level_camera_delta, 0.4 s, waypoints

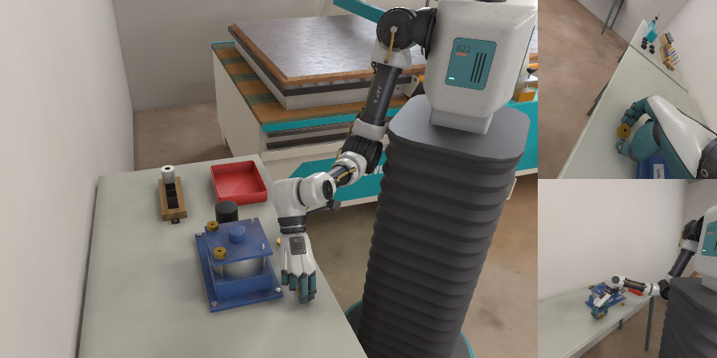R 75 737 699, 0 100 0, 15 0 -99, 32, tips 15 23 124, 24 70 126, 6 71 125, -10 41 64, -22 39 58. Base. Camera 754, 0 53 85, 100 1 0

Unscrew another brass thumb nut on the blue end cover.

R500490500500500500501t500500500i500501500m500500500r500499502l500500502 B500500500
